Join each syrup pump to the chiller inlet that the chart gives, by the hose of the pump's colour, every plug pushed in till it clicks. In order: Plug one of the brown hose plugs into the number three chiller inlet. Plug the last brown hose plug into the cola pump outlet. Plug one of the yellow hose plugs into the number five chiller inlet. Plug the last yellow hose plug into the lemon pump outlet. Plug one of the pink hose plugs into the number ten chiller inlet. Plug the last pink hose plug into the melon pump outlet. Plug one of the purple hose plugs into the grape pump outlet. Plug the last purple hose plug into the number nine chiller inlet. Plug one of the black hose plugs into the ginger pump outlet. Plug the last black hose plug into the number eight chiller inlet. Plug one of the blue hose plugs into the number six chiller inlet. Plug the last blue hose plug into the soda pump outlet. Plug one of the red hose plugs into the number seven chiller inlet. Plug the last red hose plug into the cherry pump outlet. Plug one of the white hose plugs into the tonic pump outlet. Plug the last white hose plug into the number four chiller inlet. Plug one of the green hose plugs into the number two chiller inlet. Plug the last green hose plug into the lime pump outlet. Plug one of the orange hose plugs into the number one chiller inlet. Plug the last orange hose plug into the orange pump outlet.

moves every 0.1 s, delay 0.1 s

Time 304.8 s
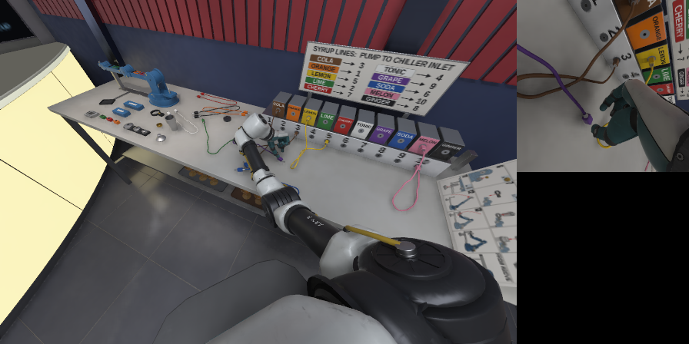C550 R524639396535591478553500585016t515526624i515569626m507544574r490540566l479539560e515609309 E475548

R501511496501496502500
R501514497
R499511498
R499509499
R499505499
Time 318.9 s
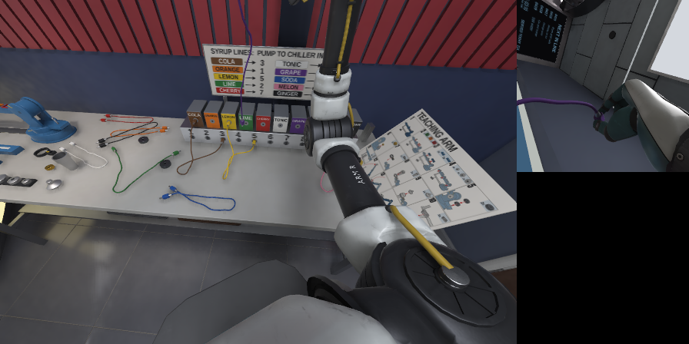C550 R489471384439481577445439442002t516534624i516557625m507545563r490543556l478542551e539566334 E475548

hold
hold
hold
hold
hold
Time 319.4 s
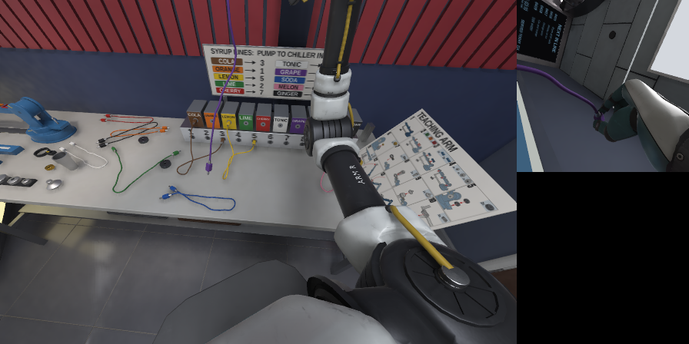C550 R489471384439481577445439442002t516534624i516557625m507545563r490543556l478542551e539566334 E475548

hold
hold
hold
hold
hold
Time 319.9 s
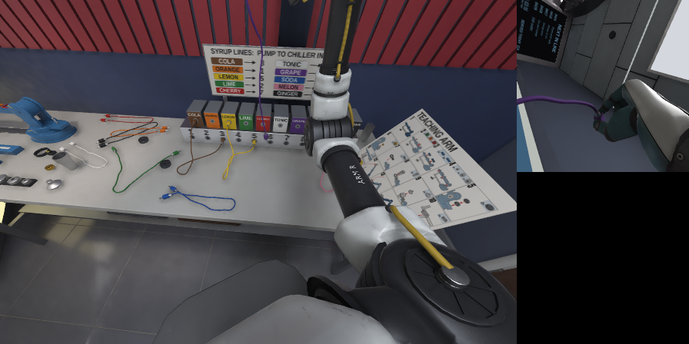C550 R489471384439481577445439442002t515534624i516557625m507545563r490543556l478542551e539566334 E475548

hold
hold
hold
hold
hold
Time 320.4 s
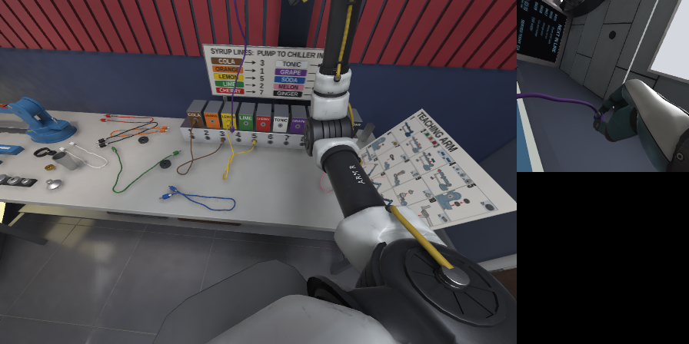C550 R489471384439481577445439442002t515534624i516557625m507545563r490543556l478542551e539566334 E475548

hold
hold
hold
hold
hold
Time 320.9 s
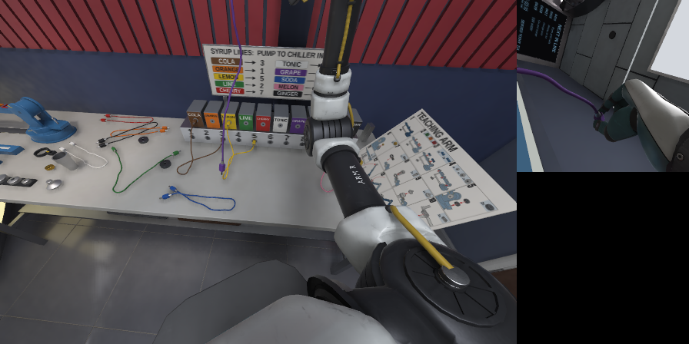C550 R489471384439481577445439442002t515534624i516557625m507545563r490543556l478542551e539566334 E475548

hold
hold
hold
hold
hold
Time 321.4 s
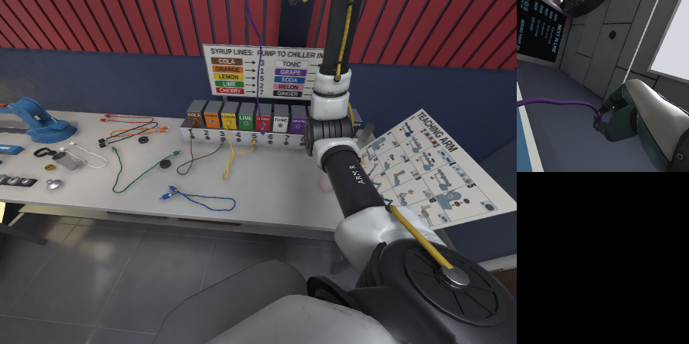C550 R489471384439481577445439442002t515534624i516557625m507545563r490543556l478542551e539566334 E475548

hold
hold
hold
hold
hold
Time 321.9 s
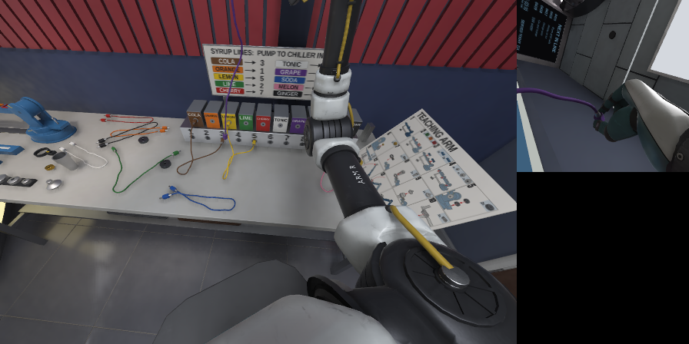C550 R489471384439481577445439442002t515534624i516557625m507545563r490543556l478542551e539566334 E475548

hold
hold
hold
hold
hold
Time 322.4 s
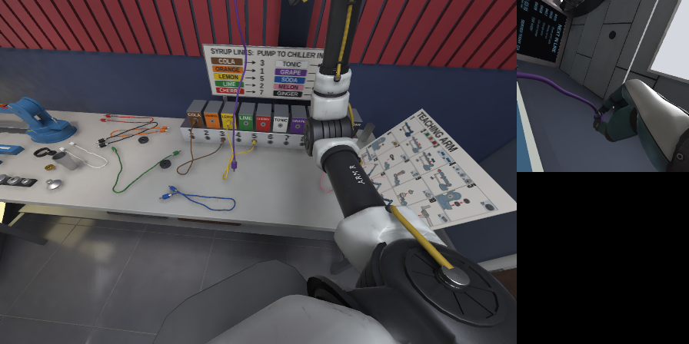C550 R489471384439481577445439442002t515534624i516557625m507545563r490543556l478542551e539566334 E475548

hold
hold
hold
hold
hold
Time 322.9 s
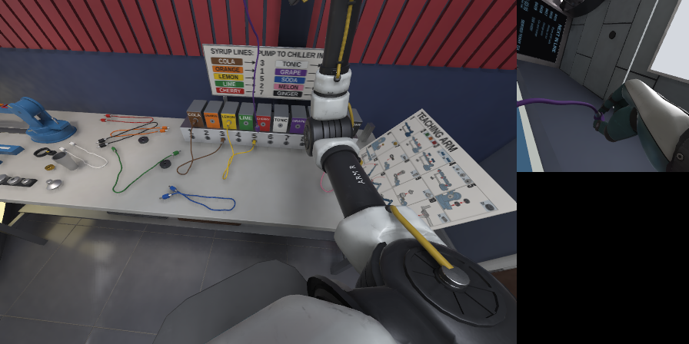C550 R489471384439481577445439442002t515534624i516557625m507545563r490543556l478542551e539566334 E475548

hold
hold
R504506497500502496500
R509514496500503493500
R513520496500504490500
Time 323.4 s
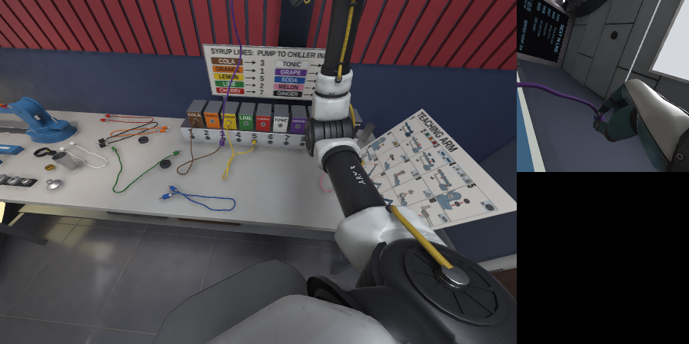C550 R490472384440482578444440443002t515534624i516557625m507545563r490543556l478542551e540567333 E475548

R515521496500505489500
R513522496499505488500
R511520495499505489500
R511521495499505489500
R513522495499505488500
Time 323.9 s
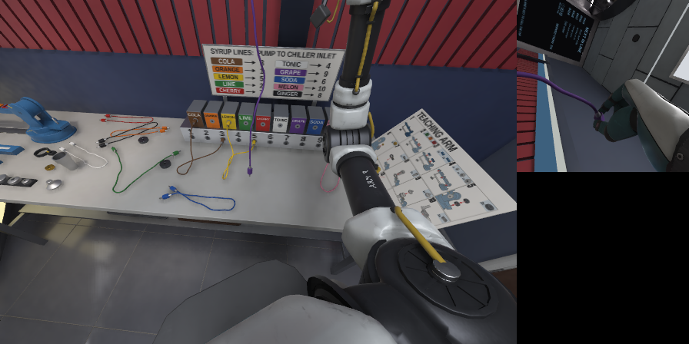C550 R497484383445494583428452449002t515534624i516557625m507545563r490543556l478542551e551570331 E475548

R513522496498505488500
R511519496498504489500
R510520496498504489500
R510522496498504489500
R509522495497504489500
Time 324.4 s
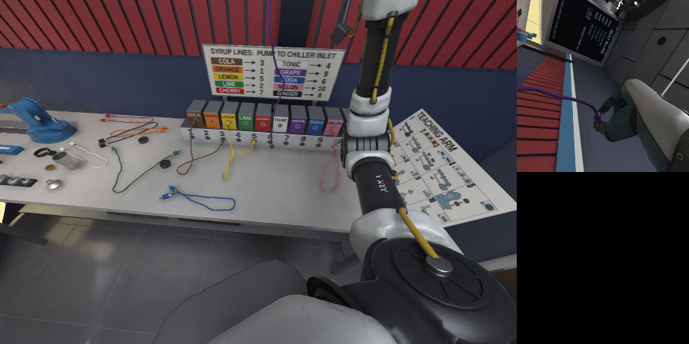C550 R504497382452507587416466457002t515534624i516557625m507545563r490543556l478542551e562572328 E475548

R507520496497503491500
R504516497498502493500
R502513498498502494500
R501512497498501495500
R500511497498501495500
